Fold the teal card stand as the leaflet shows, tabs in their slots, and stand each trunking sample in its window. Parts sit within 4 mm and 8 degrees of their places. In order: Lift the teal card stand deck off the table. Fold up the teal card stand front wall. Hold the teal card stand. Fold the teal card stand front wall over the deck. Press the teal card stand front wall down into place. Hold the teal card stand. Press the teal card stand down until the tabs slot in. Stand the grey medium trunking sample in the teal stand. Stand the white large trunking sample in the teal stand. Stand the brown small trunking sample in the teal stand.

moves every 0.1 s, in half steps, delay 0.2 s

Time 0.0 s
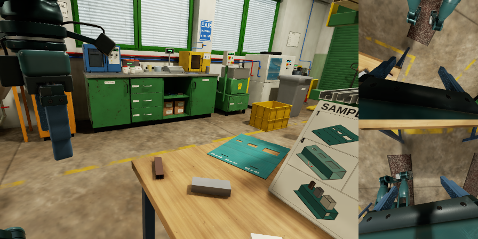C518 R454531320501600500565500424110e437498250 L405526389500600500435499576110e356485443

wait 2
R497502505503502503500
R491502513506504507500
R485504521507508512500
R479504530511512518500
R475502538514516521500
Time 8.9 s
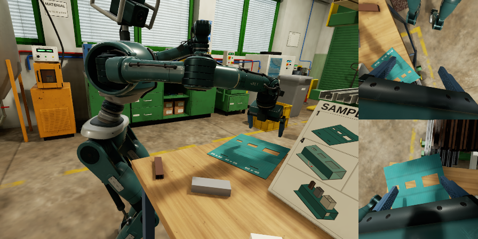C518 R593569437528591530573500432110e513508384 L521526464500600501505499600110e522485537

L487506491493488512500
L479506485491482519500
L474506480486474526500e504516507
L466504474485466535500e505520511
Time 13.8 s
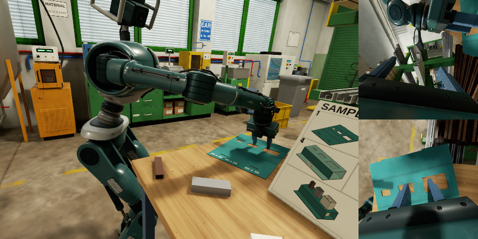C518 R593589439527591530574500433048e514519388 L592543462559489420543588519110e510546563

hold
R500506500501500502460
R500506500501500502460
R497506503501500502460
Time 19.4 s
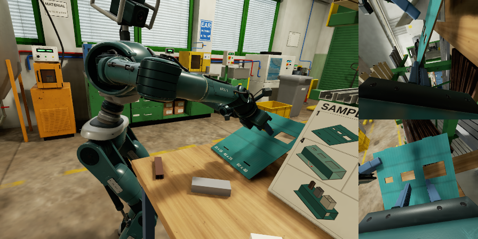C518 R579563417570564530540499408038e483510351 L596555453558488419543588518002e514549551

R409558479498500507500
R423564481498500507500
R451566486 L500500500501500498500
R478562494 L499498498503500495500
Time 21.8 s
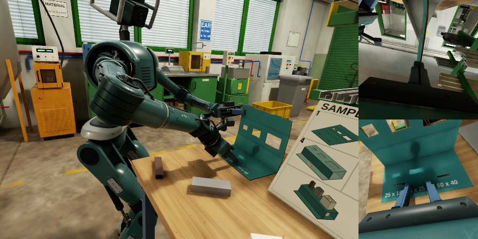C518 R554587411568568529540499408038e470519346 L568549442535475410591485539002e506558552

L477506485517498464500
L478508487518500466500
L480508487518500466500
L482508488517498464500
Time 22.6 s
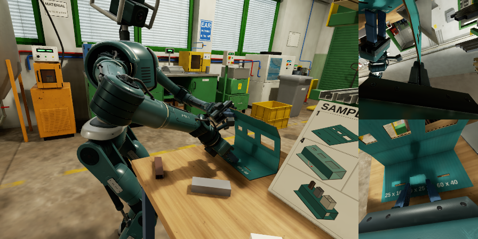C518 R554587411568568529540499408038e470519346 L557551437523481405568433530002e506558553

L489514490517498464500
L492516492517498464500
L492516492517498464500
L492518492517498464500
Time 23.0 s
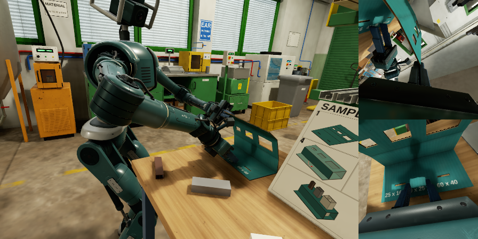C518 R554587411568568529540499408038e470519346 L553553435518486403548415521002e507557554

L494518493517498464500
L496520493517498464500
L496520493517496464500
L498522494516496467500
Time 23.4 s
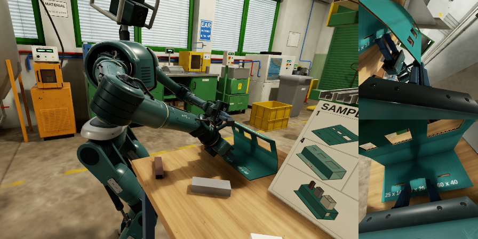C518 R554587411568568529540499408038e470519346 L550556434516493401523403510002e508555554

L501522496516496467500
L503522495517496464500
L503524497517496464500
L503524497515496465500
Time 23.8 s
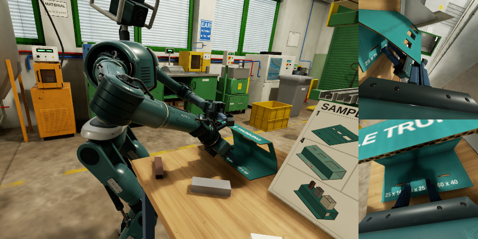C518 R554587411568568529540499408038e470519346 L548559433515500401496400499002e510552555

L505526497516496467500
L508526498516496467500
L510526497515496465500
L510526499515496465500
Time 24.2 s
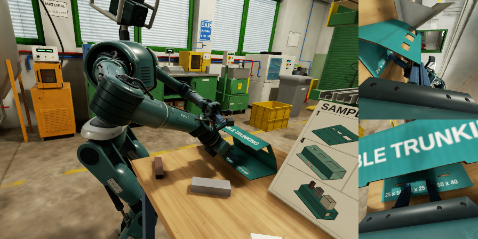C518 R554587411568568529540499408038e470519346 L547561432516508402469406488002e512549556

L512526499516496467500
L512526499514496467500
L512526499514496467500
L510524499515496465500
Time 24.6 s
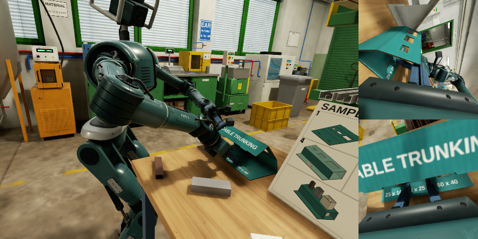C518 R554587411568568529540499408038e470519346 L546565432519514403446419478002e514545556

L508520498515496465500
L508518498513498465500
L510518497513498465500
L510518499515498465500
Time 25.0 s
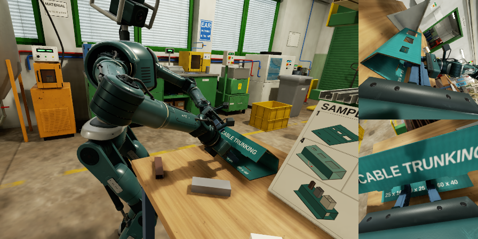C518 R554587411568568529540499408038e470519346 L547569432524519405427439469002e517540555

L510518499515498465500
L508522498515498465500
L508522498515498465500
L510522497515498465500
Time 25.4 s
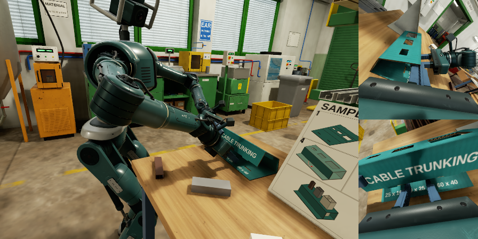C518 R554587411568568529540499408038e470519346 L547572433530523407414464464002e520533552

L510526497515498465500
L510526497514498467500
L508518498509498479500
hold
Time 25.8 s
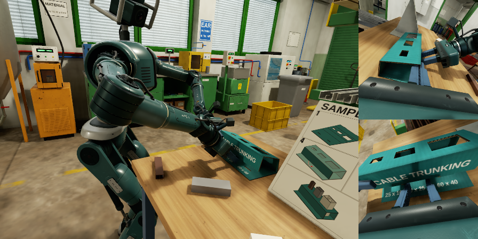C518 R554587411568568529540499408038e470519346 L548577433536524410408492461002e522529548

hold
hold
L510510499
L515516500499500498500
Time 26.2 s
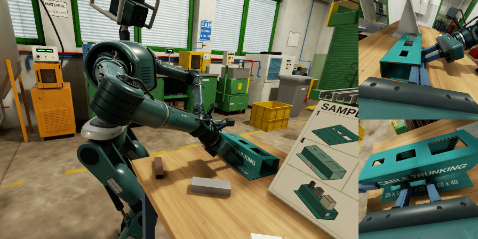C518 R554587411568568529540499408038e470519346 L548578433538524411408499461002e523528547

L515520500
L510518499
L506514498
L505512497
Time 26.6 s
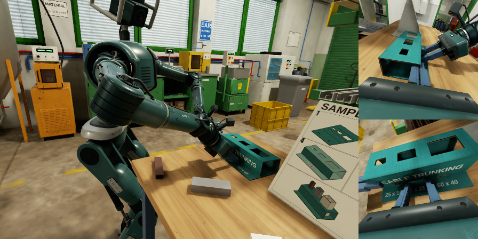C518 R554587411568568529540499408038e470519346 L549581433537524410408500461002e522531547

L505506497
L505500497
hold
hold
hold
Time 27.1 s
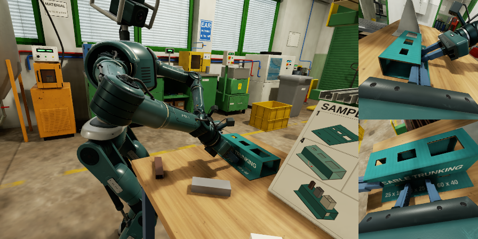C518 R554587411568568529540499408038e470519346 L549580433538524410408500461002e522531548

L505498497
L505496497
L503498497
L501502496
L501510496
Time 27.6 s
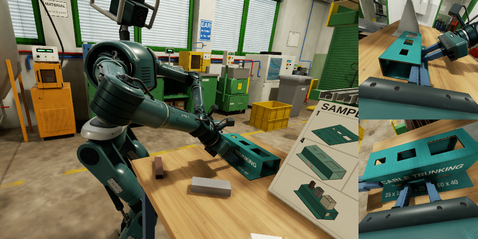C518 R554587411568568529540499408038e470519346 L549580433538524410408500461002e522531548

L501516496
L503514497
L505510497
L505504497
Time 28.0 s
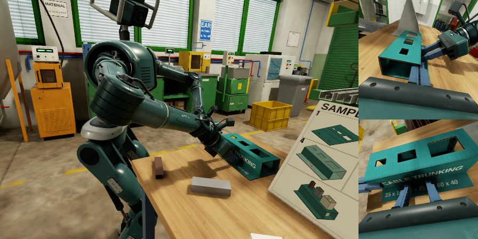C518 R554587411568568529540499408038e470519346 L549581433538524410408500461002e522532547

L503496497
hold
L505496497
hold
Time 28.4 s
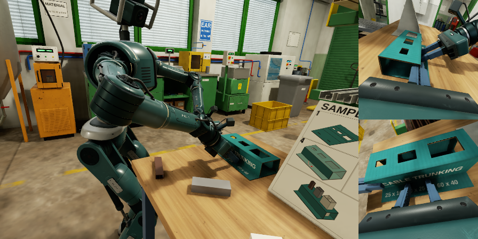C518 R554587411568568529540499408038e470519346 L549581433538524410408500461002e522532547

hold
L503500497500500500514
L504504499
L504508499
L502508499
hold
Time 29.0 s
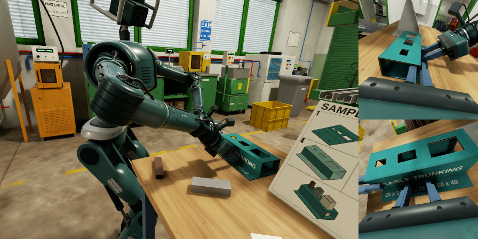C518 R554587411568568529540499408038e470519346 L549581433537524410408500461016e521532547

hold
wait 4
L504504499
hold
hold
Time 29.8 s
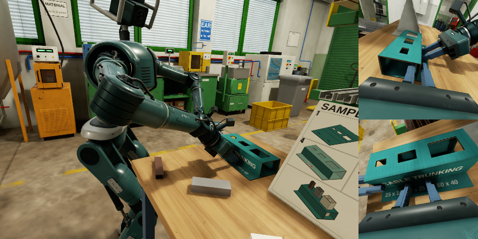C518 R554587411568568529540499408038e470519346 L549582433538524410408500461016e521533547

hold
R490480494 L489490528
R483436490 L478476556
R486400495 L477456560
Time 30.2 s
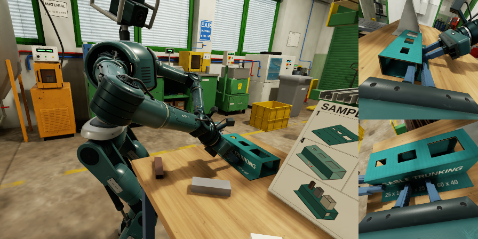C518 R553586410567569528539500408038e469518345 L548581435537524410408500461016e521532550

R487400497501500502530 L479442547
R492412492500500508500 L487432530
R493430488500502516500 L494432516
R491452475501506527500e498472501 L498454507e500466508
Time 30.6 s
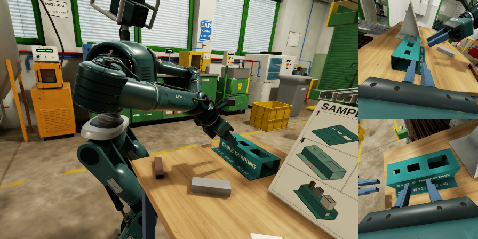C518 R550565409565571528539501408049e462511342 L544569446538524410408500461016e520521561

R491472465501508533500 Le502482499
R489484459501508535500
R488494454501508535500
R487498452499510533500
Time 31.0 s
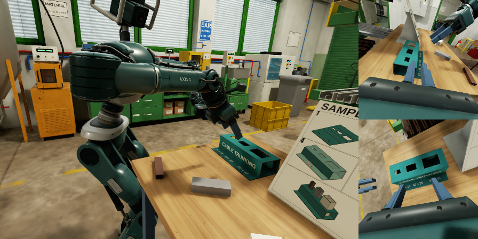C518 R548557402549584526532510406068e462507342 L544563447538524410408500461016e520515562

R487498452499510533500
R487500450497510534500
R488504449495510535500
R488506449494512533500
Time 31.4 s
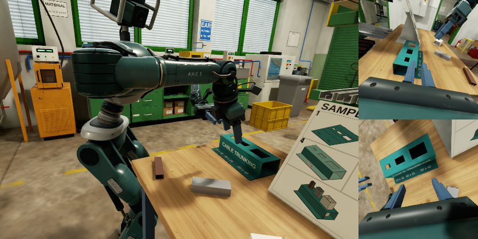C518 R545557391527594522521517404068e464506343 L544563447538524410408500461016e520515562

R487506452494512533500
R487508452492512533500e525486510
R487512450492512533500
R487514452490512532500
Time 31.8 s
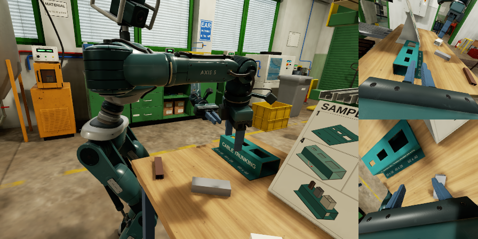C518 R542558380504598517508516402068e469504345 L544563447538524410408500461016e520515562

R488520454490512532500
R489526459490512532500
R489534466488512532500
R489538474485510531500
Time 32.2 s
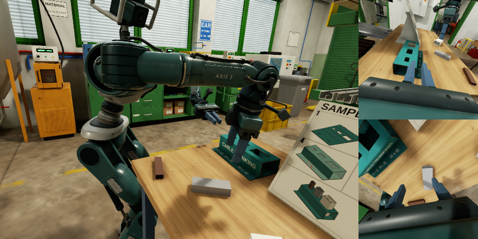C518 R538564369478597510494509401068e476503348 L544563447538524410408500461016e520515562

R491540484487510528500
R496526493492506517500
hold
R499500498
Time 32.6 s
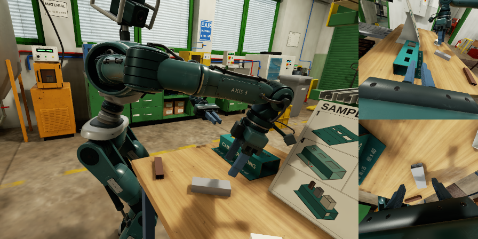C518 R537570366463593505487500401068e484505352 L544564447538524410408500461016e520515562

hold
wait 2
L500498500
hold
hold
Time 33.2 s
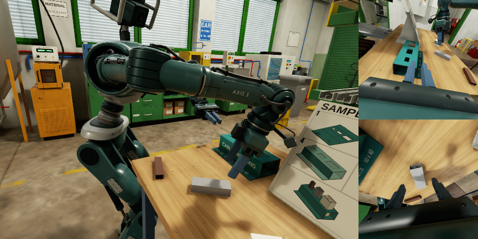C518 R537570366463593505488500401068e484505352 L544563447538524410408500461016e520515562

hold
R490528501
R480556503
R478562502e492516494
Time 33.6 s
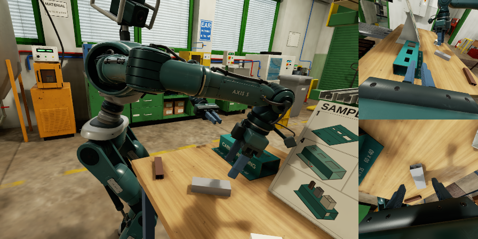C518 R536572366463593505488500401068e484506352 L544563447538524410408500461016e520515562

R482552503e499510498
R486546502
R490542501500502500460
R494526500500502500460
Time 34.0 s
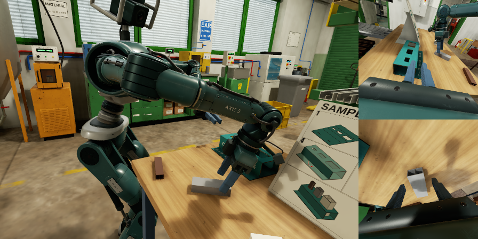C518 R532584366463593505488500401068e483509351 L544563447538524410408500461016e520515562

R498510501500500500460
R499502502500500500460
R500500500500500500460
R500500500500500500460
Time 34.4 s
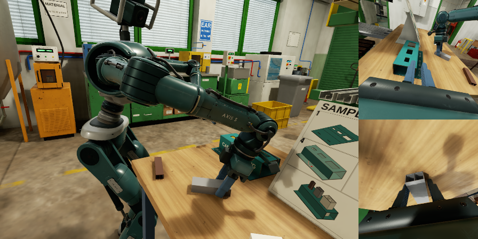C518 R531588367463593505487500401040e483510351 L544563447538524410408500461016e520515562

hold
hold
hold
R500470500501498496500
R502438501502496491500
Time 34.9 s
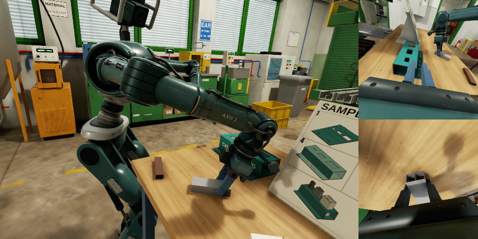C518 R531588367463593505487500401039e483510351 L544563447538524410408500461016e520515562

R505424505508492483500
R511424510512490474500
R515424517511488470500
R517426524510486468500
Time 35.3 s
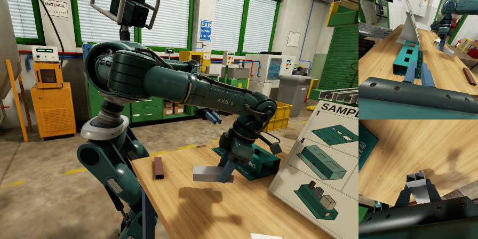C518 R532573368475597508493506400039e474506347 L544563447537524410408500461016e520515562

R523430533510486468500e466486488
R525436539510488468500e475488492
R529442548508488467500e484490496
R533450555508486467500e491490498
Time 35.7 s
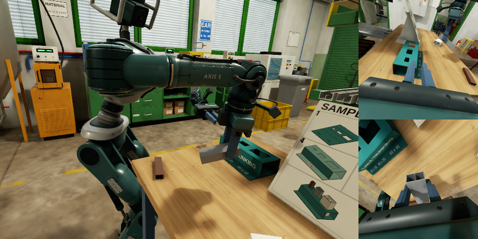C518 R537557375498599513506514401039e467504344 L544563447537524410408500461016e520515562

R535456563507486465500
R536462565505488465500
R539470568503488466500
R541476570503488466500
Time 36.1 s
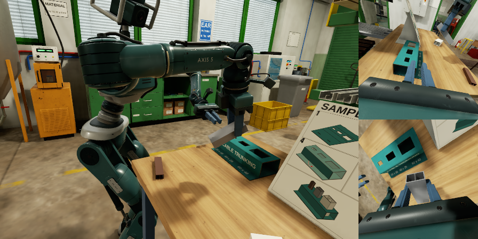C518 R545547388522596518519514403039e466502344 L544563447538524410408500461016e520515562

R542482572503488464500
R541486570501488465500
R541492570499488465500
R543498569499490465500e528494511
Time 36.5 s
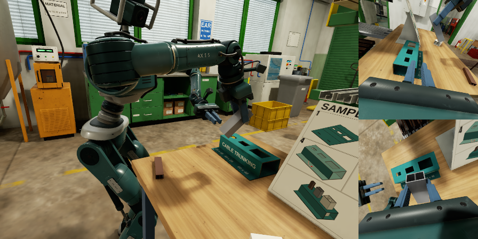C518 R555543403545587522532508405039e471502346 L544563446538524410408500461016e520515562

R544508565499492465500
R545520560498492463500
R542538549496492464500
R536548536495492466500
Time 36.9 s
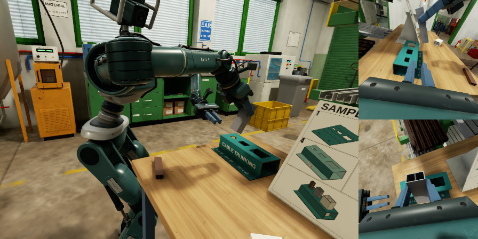C518 R565544418565572525539497408039e478502349 L544563447538524410408500461016e520515562

R522532519497496480500
R505512505500498492500
R499502498499500498500
hold
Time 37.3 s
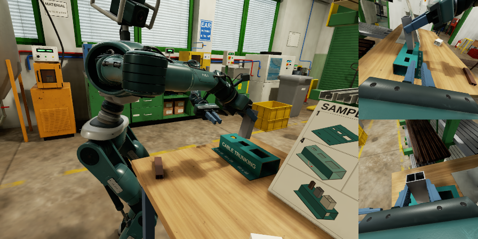C518 R570551423575561527542488410039e482507351 L544563447537524410408500461016e520515562

hold
R500514494500500494500
R497526490503500489500
R499524496502500491500
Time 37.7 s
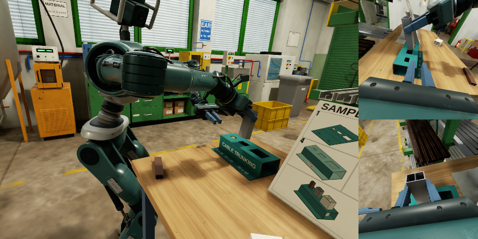C518 R570552423576560526542487410039e482508350 L544563447538524410408500461016e520515562

R502516501501500496500
R502510501505502497500
R499506496511502493500
R494506491513502488500
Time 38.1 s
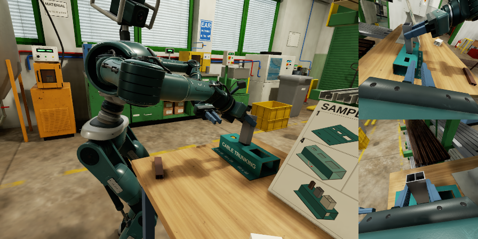C518 R570556422579555528541487409039e480511350 L544563447538524410408500461016e520515562

R493506488517502487500
R491506488521500484500
R491506488519500485500
R494504491512500491500
